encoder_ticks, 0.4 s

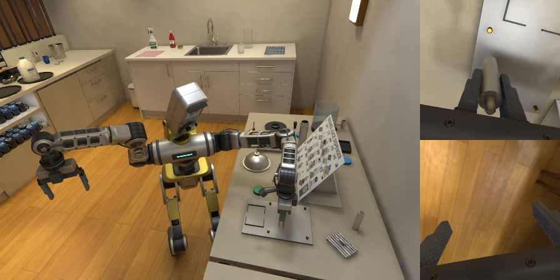R joints 142 -13 97 79 41 104 105, 345 -429 340, 0 0 -100, -10 100 0, 110. L joints 112 58 -104 87 -78 95 -87, 475 341 120, 0 0 -100, -90 43 0, 23. Torso joints 241. Base. Camera 1079 -10 941, -83 12 -55, 19 98 -8
3660,1902,3153,2946,2513,3230,3247,110,3326,2703,864,3042,1155,3132,1062,23,241,0,0,2048

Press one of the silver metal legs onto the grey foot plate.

3660,1902,3153,2946,2513,3230,3246,110,3341,2845,873,3041,1108,3180,925,0,241,0,0,2048
